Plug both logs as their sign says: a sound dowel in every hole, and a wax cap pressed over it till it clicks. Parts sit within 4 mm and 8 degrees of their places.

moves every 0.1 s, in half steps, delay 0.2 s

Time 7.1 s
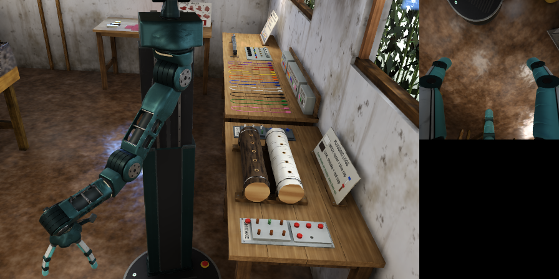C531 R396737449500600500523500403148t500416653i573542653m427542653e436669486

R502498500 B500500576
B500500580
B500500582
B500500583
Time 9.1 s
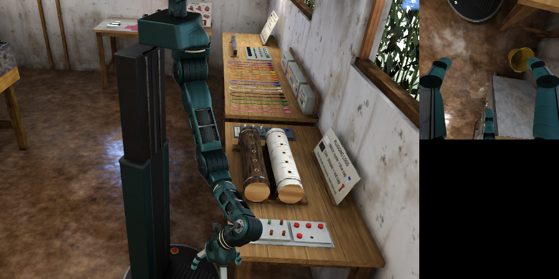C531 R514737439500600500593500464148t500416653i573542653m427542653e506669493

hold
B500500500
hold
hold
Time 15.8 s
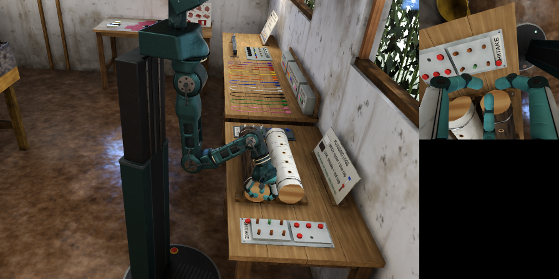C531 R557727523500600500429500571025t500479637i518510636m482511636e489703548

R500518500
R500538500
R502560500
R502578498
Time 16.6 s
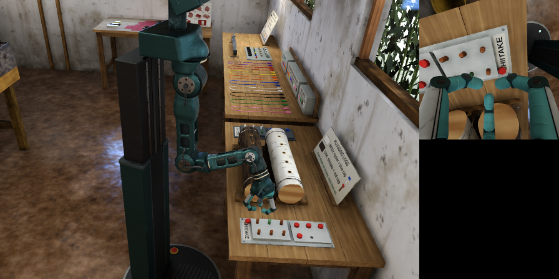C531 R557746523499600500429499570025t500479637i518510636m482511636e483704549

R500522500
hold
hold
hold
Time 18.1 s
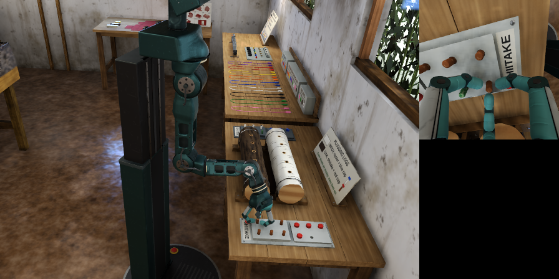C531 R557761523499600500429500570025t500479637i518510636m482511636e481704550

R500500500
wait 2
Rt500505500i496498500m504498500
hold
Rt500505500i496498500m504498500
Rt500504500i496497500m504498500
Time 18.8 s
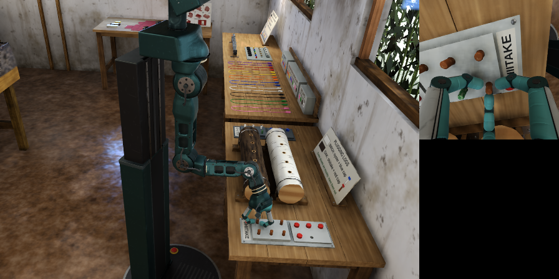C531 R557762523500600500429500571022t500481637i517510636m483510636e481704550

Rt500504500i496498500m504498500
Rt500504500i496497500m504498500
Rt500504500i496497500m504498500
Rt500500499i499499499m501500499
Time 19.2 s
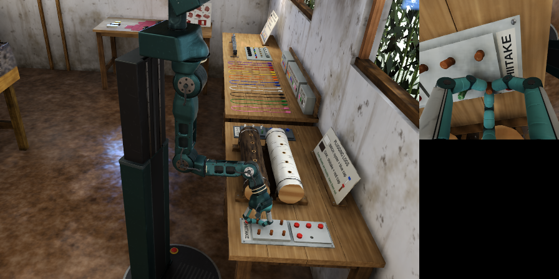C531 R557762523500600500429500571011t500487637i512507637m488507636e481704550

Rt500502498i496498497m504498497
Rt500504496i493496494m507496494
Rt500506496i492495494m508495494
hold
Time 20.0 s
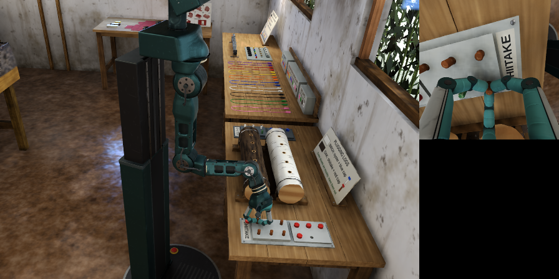C531 R557760523500600500429500571007t500489636i510506636m489506636e481704550

R502404508500498500500
R502398518500494500500
R501402532500488500500
R503410550500480500500
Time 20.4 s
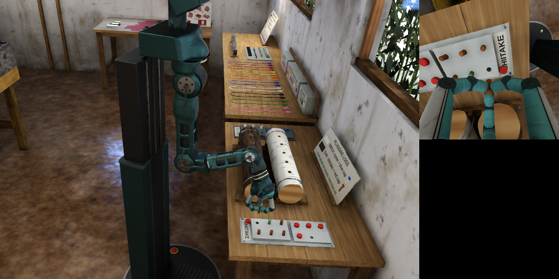C531 R558742524500600500428500570007t500489636i510506636m489506636e482704550

R504430570500474502500
R506454586502468502500
R506476592502464502500
R506490596502462500500
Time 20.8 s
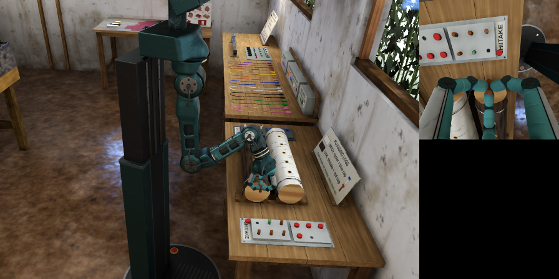C531 R558725536501600499418501558007t500489636i510506636m489506636e488704549

R506498596502464500500
R506502596502464500500
R505502598500464500500
R505500600500464500500
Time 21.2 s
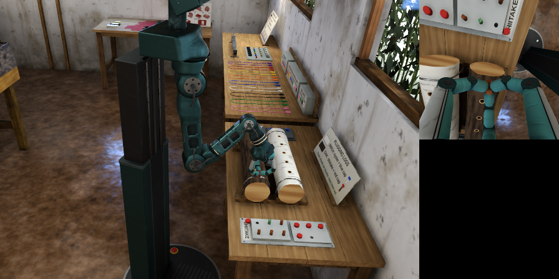C531 R559723557500600500406500534007t500489636i510506636m489506636e489704550

R505500604502464500500
R505500606502464500500
R505500606502466500500
R505500606502468500500
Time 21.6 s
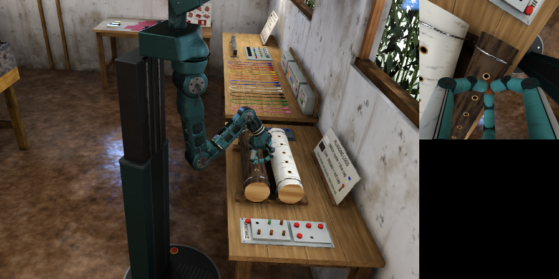C531 R559723579500600499400500507007t500489636i510506636m489506636e493703554

R505500604502472500500
R505500606502474500500
R505500606502474500500
R505500606502476500500
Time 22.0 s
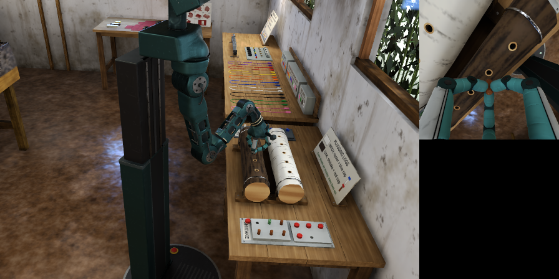C531 R560723602500600499401500484007t500489636i510506636m489506636e500702562

R505500606502478500500
R505500606502480500500
R505500604502482500500
R505500604502482500500
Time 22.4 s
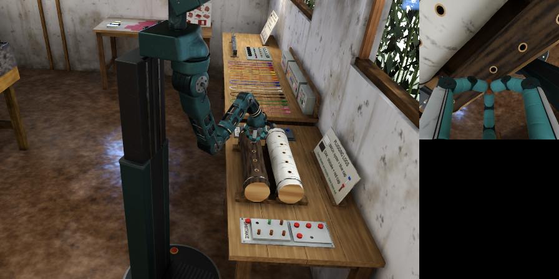C531 R561723625500600500406500467007t500489636i510506636m489506636e506697574

R505500602502484500500
R503502598502486500500
R504508582502490500500
R503516554502494500500
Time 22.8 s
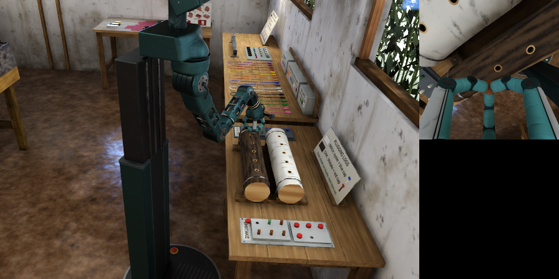C531 R562723647500600500411500455007t500489636i510506636m489506636e511690587

R501514528502496498500
R502508508
hold
R500500498
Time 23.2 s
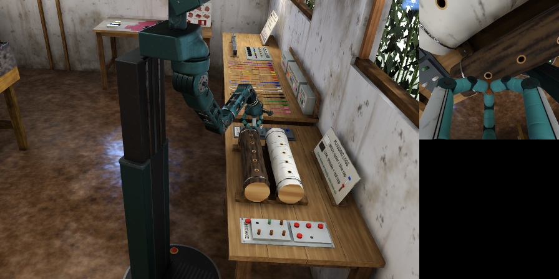C531 R562726658500600500413500451007t500489636i510506636m489506636e513685595

hold
hold
hold
hold
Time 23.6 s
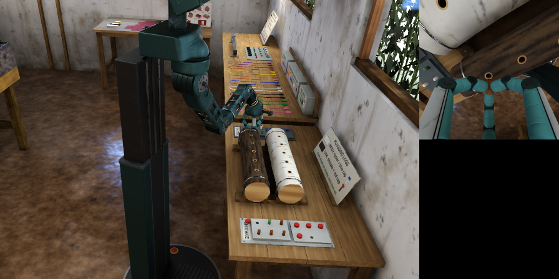C531 R562726658500600501413501451007t500489636i510506636m489506636e513685595

R500502498
R500506500
R502510500
R502512500
R502512498
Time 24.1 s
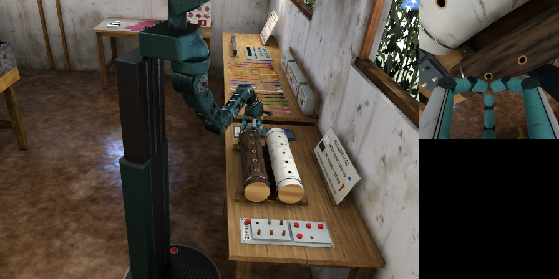C531 R562727658500600501413501451007t500489636i510506636m489506636e512685595

R500512500
R500510500
R500510500
R500512498
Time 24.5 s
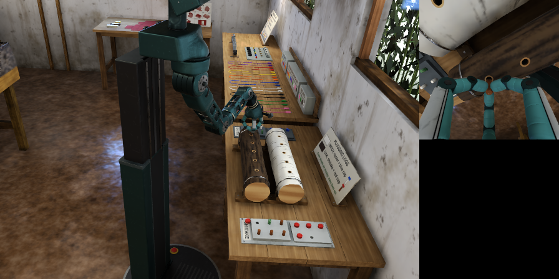C531 R562730658500600501413501451007t500489636i510506636m489506636e512685594

R500512498
R500512500
R500510500
R500512500
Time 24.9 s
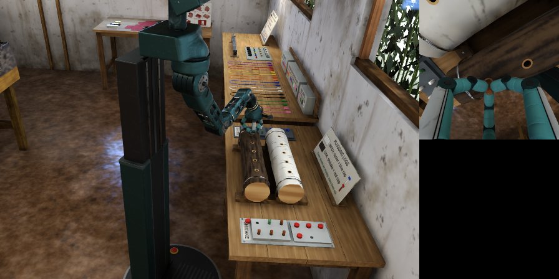C531 R563732658500600501413501451007t500489636i510506636m489506636e512686594

R500512500
R500508500
R500504500
hold
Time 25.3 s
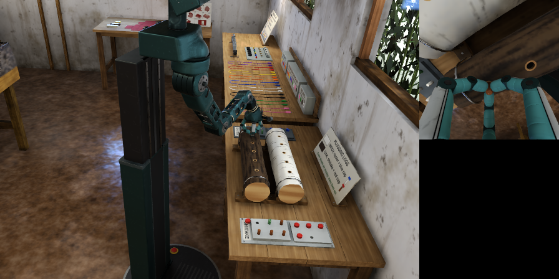C531 R563735658500600501413501451007t500489636i510506636m489506636e512686594

R500500500
hold
Rt500503499i495497497m504497497
Rt500501500i499499500m501499500
Rt500499500i501500500m499500500
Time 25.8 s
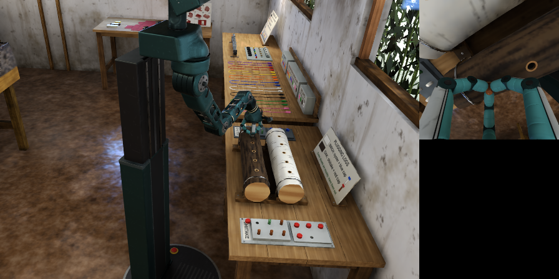C531 R563735658500600501413501451007t500489636i510506636m489506636e512686594

Rt500498500i501501500m499501500
Rt500498499i502501499m498501499
Rt500497499i502501499m498501499
Rt500493500i506504500m494503500
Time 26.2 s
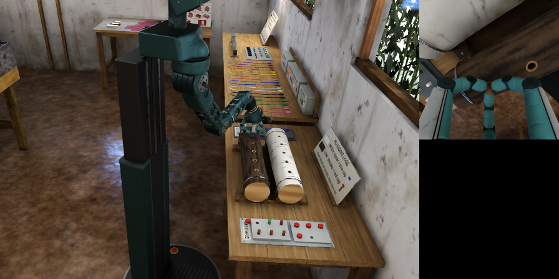C531 R563735658500600501413501451011t500487636i512507636m488507636e512686594

hold
hold
hold
R500494498
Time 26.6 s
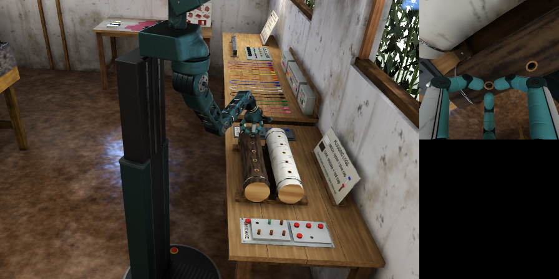C531 R563735658500600501413501451023t500480636i517510636m483510636e512686594

R500478496
R498468486498502502500
R499472460498506502500
R498482430500510500500
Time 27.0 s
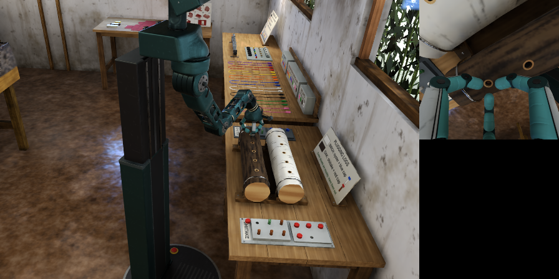C531 R563732657500600500413500451025t500479636i518510636m482511636e512686594

R494490404500512500500
R493496392500516500500
R493500388500518500500
R495500388498518500500
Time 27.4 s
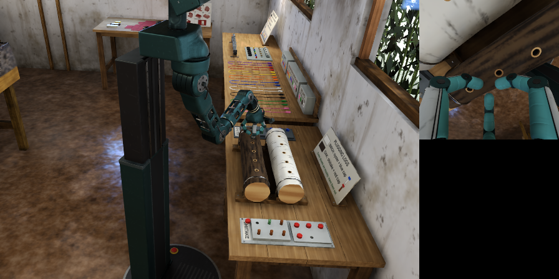C531 R562728641500600500409500458025t500479636i518510636m482511636e510692585

R495500390498520502500
R495502390498522502500
R495502390498524500500
R495500388498526500500
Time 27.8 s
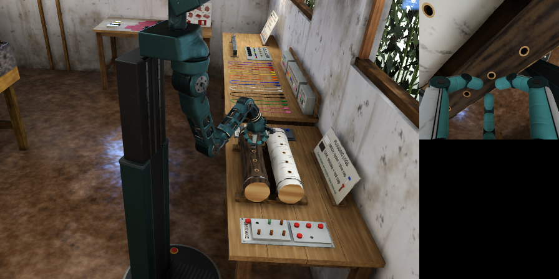C531 R561728617500600501404500472025t500479636i518510636m482511636e504699571

R495500388498528500500
R493500390498530500500
R495500390498532500500
R495502390498534500500
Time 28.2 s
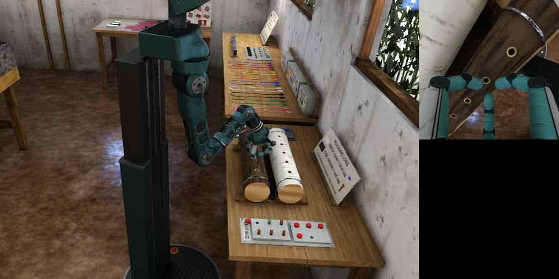C531 R560728593500600500400500491025t500479636i518510636m482511636e497702559

R495502390500536500500
R495500394500538500500
R495500396498538500500
R495500398498538500500
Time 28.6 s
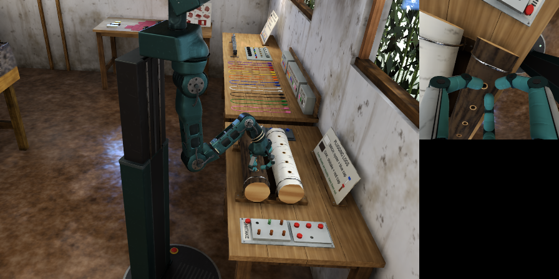C531 R559728569500600501402500517025t500479636i518510636m482511636e489704551

R495500400498538500500
R497500400498538502500
R497504400498538502500
R497510400498538500500
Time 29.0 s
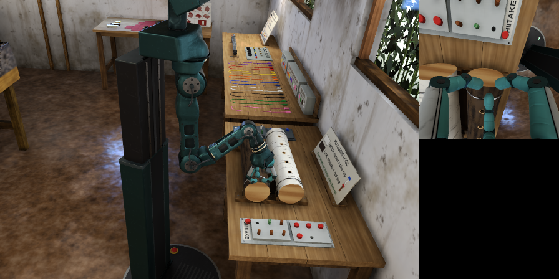C531 R558728547500600501411500545025t500479636i518510636m482511636e485704549

R497518400498538500500
R497530400498536500500
R496546404498534500500
R498564416496528500500
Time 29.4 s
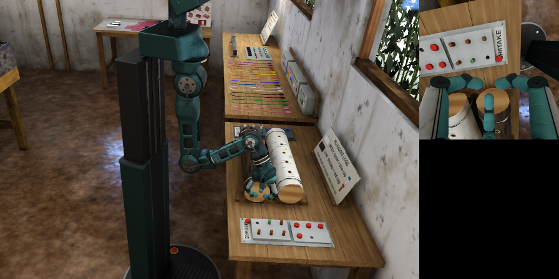C531 R557731526500600501427499568025t500479636i518510636m482511636e487704549

R500580438496520500500
R499584460498512500500
R500568482
R500546496498502498500
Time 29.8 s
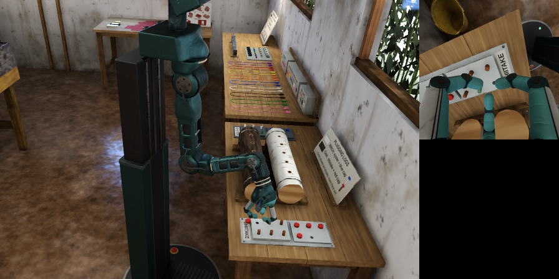C531 R557746509500600501441499581025t500479636i518510636m482511636e488704548

R500522500
hold
hold
hold
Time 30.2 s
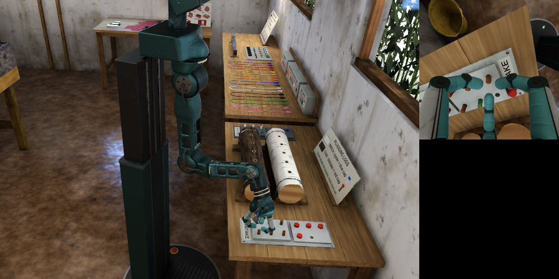C531 R557754508500600500442500582025t500479636i518510636m482511636e486704548

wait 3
R502508500
R502520502
R502528502
R500532500
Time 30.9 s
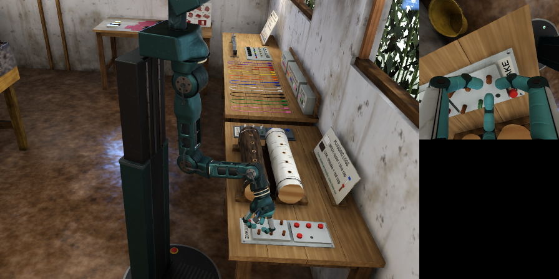C531 R557755508500600500442500582025t500479636i518510636m482511636e486704548

R500528500
R500520500
R500510500
hold
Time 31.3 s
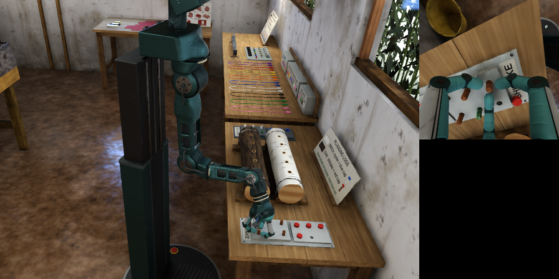C531 R557761508500600500442500581025t500479636i518510636m482511636e486704548

hold
Rt500503500i498499500m502499500
Rt500505500i496498500m504498500
Rt500505500
Rt500504500i496498500m504498500
Rt500504500i496498500m504498500
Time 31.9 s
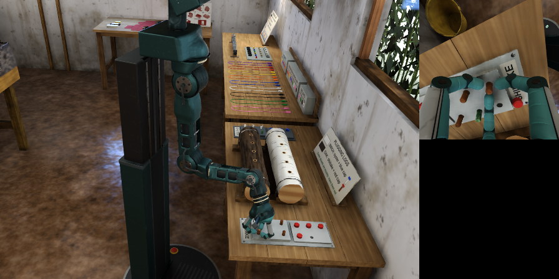C531 R557762508500600500442500581021t500482636i517510636m483510636e486704548

Ri496498500m504498500
Rt500504500i496497500m504498500
Rt500504500i496497500m504498500
Rt500500499i498499498m502499498
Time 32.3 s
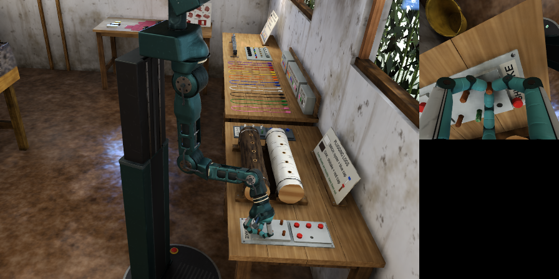C531 R557762508500600500442500581011t500487636i512507637m488507636e486704548

Rt500502497i495497495m505497495
Rt500505495i492495493m508495493
hold
R500496500m507496495
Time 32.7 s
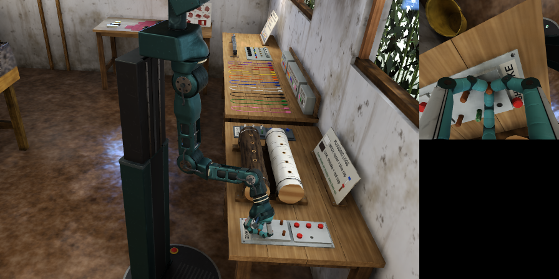C531 R557762508500600500442500581008t500488636i511506636m489506636e486704548

R500480500
R500458500t500504498
R502428504
R502408508500498502500
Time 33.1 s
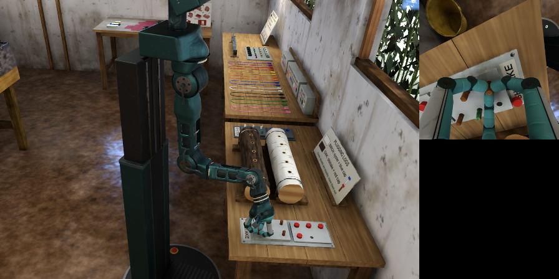C531 R557760508500600500442500581007t500489635i510506636m489506635e486704548

R501400522500492502500
R501402538502486502500
R502414560502480502500
R504428578500474500500
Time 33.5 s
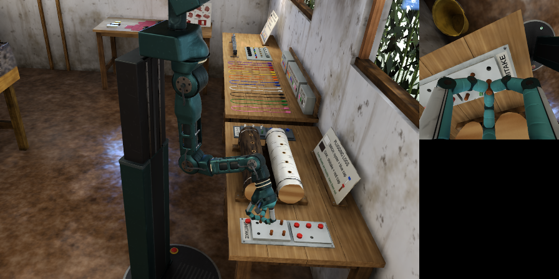C531 R557742510500600499440501580007t500489635i510506636m489506635e488704548

R506448590500470500500
R505464598502466502500
R505480600502462502500
R505490600502462500500
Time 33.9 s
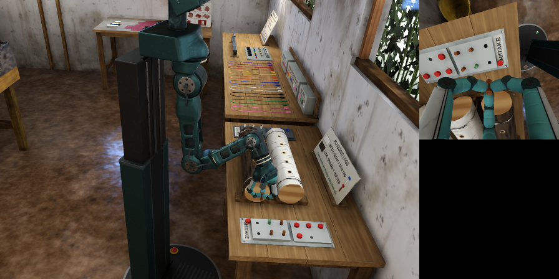C531 R558726526500600499427501568007t500489635i510506636m489506635e490704548

R505498598502462500500
R505500598502462500500
R505502598502462500500
R505502600502462500500
